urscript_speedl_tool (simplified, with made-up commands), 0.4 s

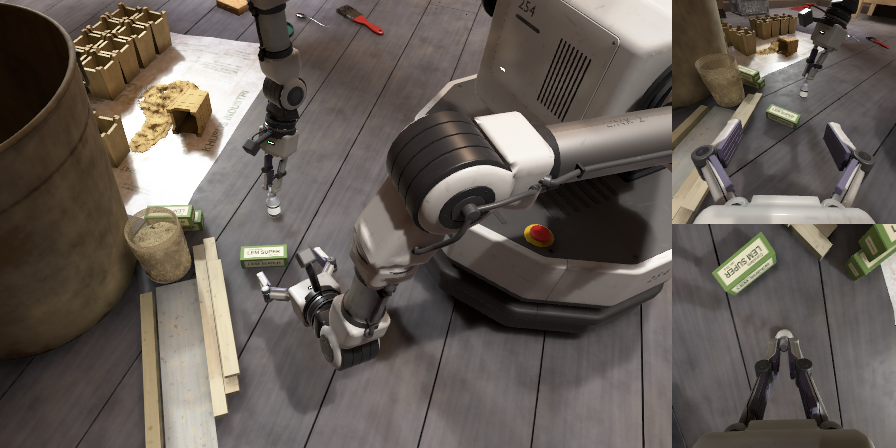R -133 786 749, -17 94 -30, -87 0 50, 10. L -74 708 480, -46 35 82, 87 0 49, 96. Camera 880, 1 78 63, 100 -1 0

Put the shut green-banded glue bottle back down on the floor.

right: speedl(in_tool([0.000, 0.000, 0.000, 0.00, 0.00, 0.00]), a=5)
right: rq_move(181)
left: speedl(in_tool([0.000, 0.000, 0.000, 0.00, 0.00, 0.00]), a=5)
left: rq_move(0)
